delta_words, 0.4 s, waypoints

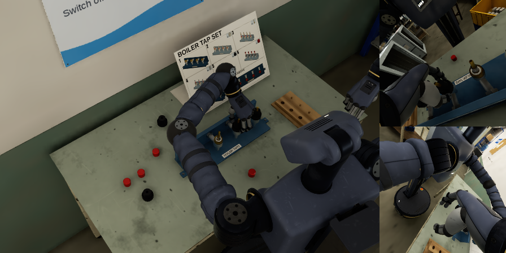R 554 1047 799, 0 100 0, -70 0 -71, 53, tips 15 13 124, 24 81 125, 6 81 125, -10 40 66, -22 39 60. L 189 1235 895, 1 100 1, -65 0 76, 35, tips 17 -21 124, 23 -72 126, 6 -71 125, -10 -41 57, -21 -40 52. Base. Camera 2139, 0 81 58, 100 0 0

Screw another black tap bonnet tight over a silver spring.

R left 1 near 1 open 1t500500500i501500500m500500500r500500500l500500500 L left 2 up 1 near 1 cw 35 tipleft 1 close 16t499475493i499517496m500510497r500499500l500499499 B500500500
